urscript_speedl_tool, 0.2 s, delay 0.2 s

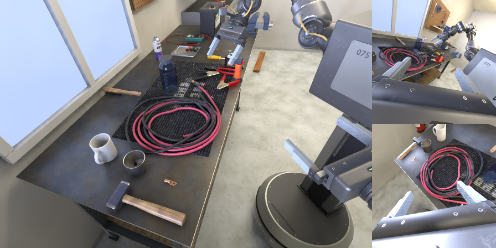R 101 360 740, -53 73 -42, -58 4 81, 110. L 237 317 274, -28 7 96, 94 -17 29, 110. Camera 646, -6 69 72, 100 9 0

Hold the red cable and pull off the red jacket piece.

speedl(in_tool([-0.002, 0.002, 0.006, 0.00, 0.00, 0.00]), a=5) # right
rq_move(0) # right
speedl(in_tool([-0.003, -0.001, 0.001, 0.00, 0.00, 0.00]), a=5) # left
rq_move(0) # left
